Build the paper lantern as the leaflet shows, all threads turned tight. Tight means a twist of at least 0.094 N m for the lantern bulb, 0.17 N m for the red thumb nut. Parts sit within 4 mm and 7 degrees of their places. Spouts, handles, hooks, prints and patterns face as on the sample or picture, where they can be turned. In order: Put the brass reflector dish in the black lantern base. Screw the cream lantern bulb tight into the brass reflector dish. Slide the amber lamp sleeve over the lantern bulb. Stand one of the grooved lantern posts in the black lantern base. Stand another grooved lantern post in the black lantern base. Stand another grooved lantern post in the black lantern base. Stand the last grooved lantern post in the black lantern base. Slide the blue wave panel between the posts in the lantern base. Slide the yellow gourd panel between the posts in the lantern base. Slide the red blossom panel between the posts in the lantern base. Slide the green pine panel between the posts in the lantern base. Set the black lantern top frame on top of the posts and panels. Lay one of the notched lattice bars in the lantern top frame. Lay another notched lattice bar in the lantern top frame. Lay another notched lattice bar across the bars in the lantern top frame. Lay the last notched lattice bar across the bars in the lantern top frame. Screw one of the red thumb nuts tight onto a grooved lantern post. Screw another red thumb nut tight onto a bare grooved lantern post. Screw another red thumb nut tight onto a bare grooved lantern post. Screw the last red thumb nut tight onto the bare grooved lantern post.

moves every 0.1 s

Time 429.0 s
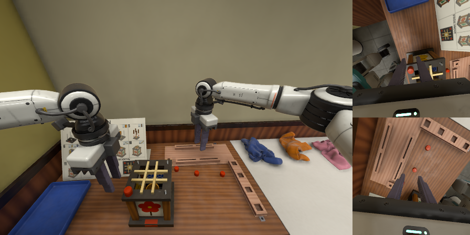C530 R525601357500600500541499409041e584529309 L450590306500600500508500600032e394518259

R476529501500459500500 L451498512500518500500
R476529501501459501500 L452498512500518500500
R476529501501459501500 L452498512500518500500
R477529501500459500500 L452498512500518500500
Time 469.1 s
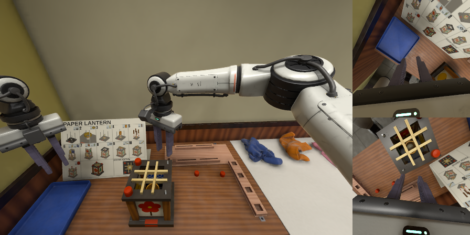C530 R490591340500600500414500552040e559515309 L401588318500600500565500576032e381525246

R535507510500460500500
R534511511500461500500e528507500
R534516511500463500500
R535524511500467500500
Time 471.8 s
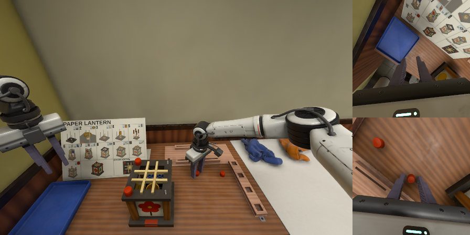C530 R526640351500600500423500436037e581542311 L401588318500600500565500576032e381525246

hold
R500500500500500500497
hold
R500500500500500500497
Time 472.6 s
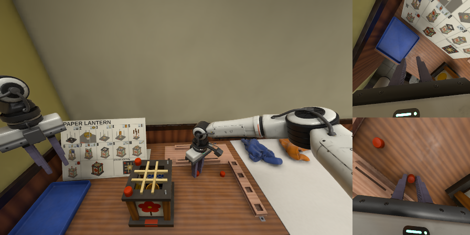C530 R526640351500600500423500436025e581542311 L401588318500600500565500576032e381525246

hold
R500500500500500500497
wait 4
R497487497500492500500
R494474492500483500500
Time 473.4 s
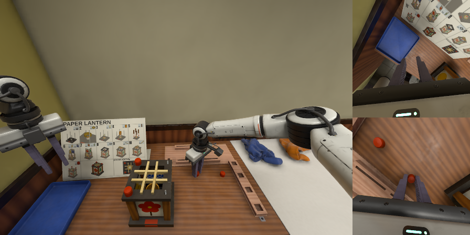C530 R525638350500600500427500432024e581541310 L401588318500600499565500576032e381525246

R490467487500473500500
R487465483500464500500
R485463483500461500500
R486463482499460500500
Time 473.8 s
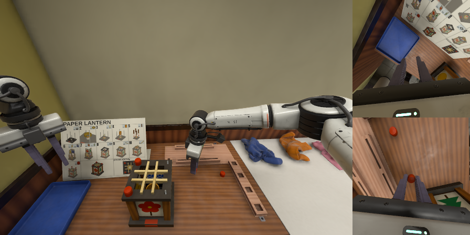C530 R520623344500600501469501405024e583533310 L401588318500600499565500576032e381525246

R486463482499460500500
R485464482499461500500e497482498
R485467482500461499500e494483499
R485470481500460499500e494486499
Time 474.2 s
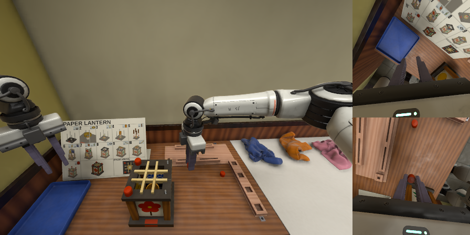C530 R513607336500600501529501404024e582526309 L401588318500600499565500576032e381525246

R485473482499460500500
R485476482499461500500
R486480482499461500500
R486483482500460500500
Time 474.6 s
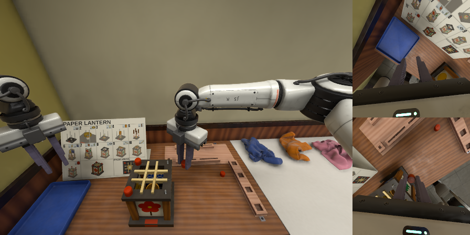C530 R507596327500600500579500439024e579522309 L401588318500600499565500576032e381525246

R485486482500460500500
R485489482500461500500e489494501
R485493482499461500500
R485495482499460500500
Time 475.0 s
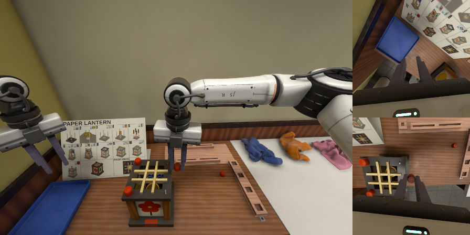C530 R500590319500600500600500496024e575520309 L401588318500600500565500576032e381525246

R486499482500460500500
R486500483500461500500
R485500482500461500500e486500502
R485500482500460500500
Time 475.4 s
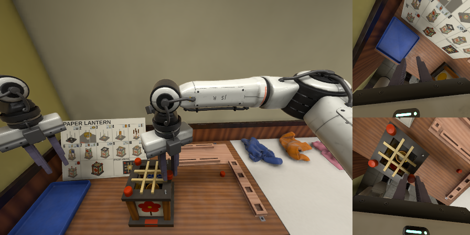C530 R494590311500600500584500554024e569521311 L401588318500600499565500576032e381525246

R486500483500461500500
R487500484499465500500
R492500490499479500500
hold
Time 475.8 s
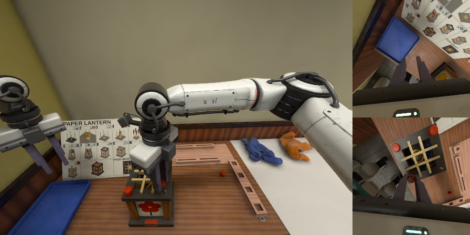C530 R489590305500600500549500587024e563522311 L401588318500600500565500576032e381525246

hold
hold
R505503498
R509505495
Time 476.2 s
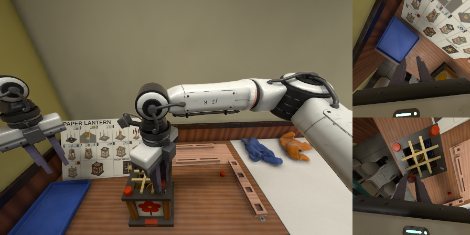C530 R489590304500600499549500587024e564523311 L401588318500600500565500576032e381525246

R509506495501500501500
R506506497
R502507499
R500506500
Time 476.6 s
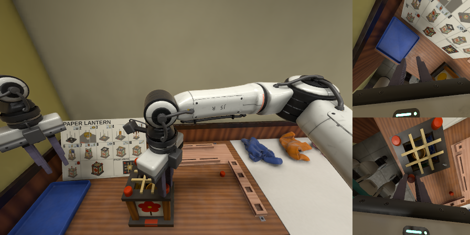C530 R492593303499600500549500587024e567524312 L401588318500600500565500576032e381525246

R500504500
hold
hold
hold
R500503500
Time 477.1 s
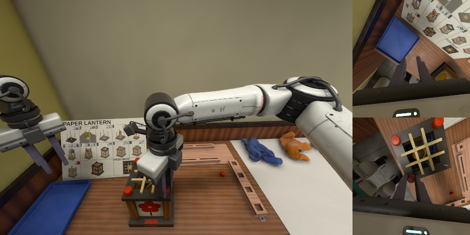C530 R492594303499600500549500587024e567525312 L401588318500600500565500576032e381525246

R500505500500504500500
R500504500500523500500e499495499
R500501500500544500500
R500501501500553500500
